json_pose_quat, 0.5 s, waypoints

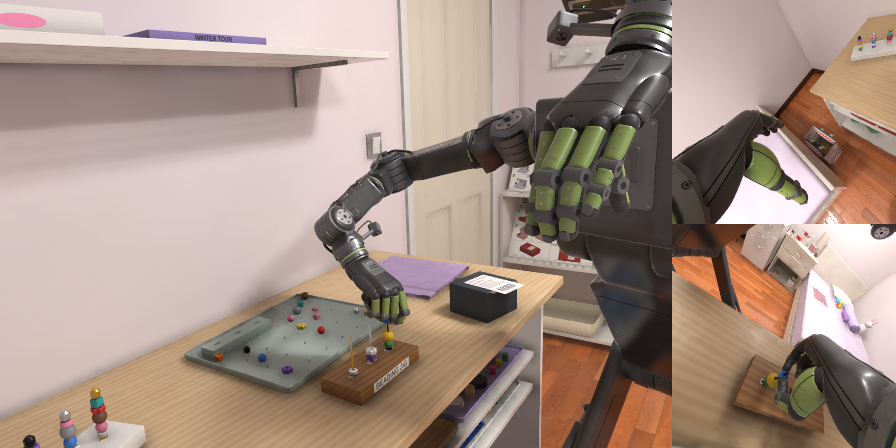R 361 -274 82, -1 3 -100, -24 97 3, 4, tips 17 33 106, 18 59 108, 7 45 64, -10 42 58, -22 41 52. L 509 228 403, 0 0 -100, -100 0 0, 96, tips 15 12 123, 21 -106 124, 4 -106 125, -13 -107 122, -28 -104 102. Base. Camera 933 502 511, -51 -83 -22, -84 53 -7
{"right": {"position": [0.361, -0.274, 0.082], "rotation": [0.001, 0.118, -0.993, -0.017], "gripper": 0.004, "thumb": [0.017, 0.033, 0.106], "index": [0.018, 0.059, 0.108], "middle": [0.007, 0.045, 0.064], "ring": [-0.010, 0.042, 0.058], "little": [-0.022, 0.041, 0.052]}, "left": {"position": [0.509, 0.228, 0.403], "rotation": [0.001, 0.707, -0.707, -0.001], "gripper": 0.096, "thumb": [0.015, 0.012, 0.123], "index": [0.021, -0.106, 0.124], "middle": [0.004, -0.106, 0.125], "ring": [-0.013, -0.107, 0.122], "little": [-0.028, -0.104, 0.102]}, "base": [0.000, 0.000, 0.000]}

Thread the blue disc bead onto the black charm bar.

{"right": {"position": [0.362, -0.274, 0.082], "gripper": 0.006, "thumb": [0.017, 0.030, 0.107], "index": [0.018, 0.061, 0.108], "ring": [-0.011, 0.043, 0.057], "little": [-0.021, 0.041, 0.052]}, "left": {"rotation": [0.000, 0.707, -0.707, 0.000]}}
